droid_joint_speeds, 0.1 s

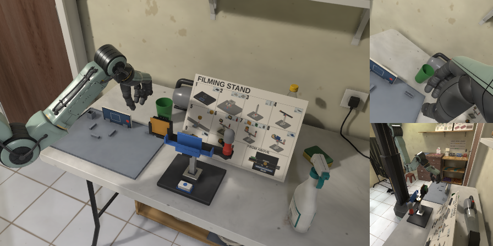R joints 26 20 107 18 -93 -24, 628 -174 227, 2 0 -100, 100 9 2, 22, tips 19 35 148, 31 77 150, 8 76 150, -13 49 80. Torso joints 673. Camera -86 -783 862, 68 39 -62, 51 -86 2

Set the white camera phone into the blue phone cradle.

[-0.50, -0.07, -0.16, -0.33, 0.22, 0.35, 0.81, 0.000, 0.000, 0.000, 0.000, 0.000, 0.000, 0.000, 0.000, 0.000, 0.000, 0.000, 0.000, 0.000]
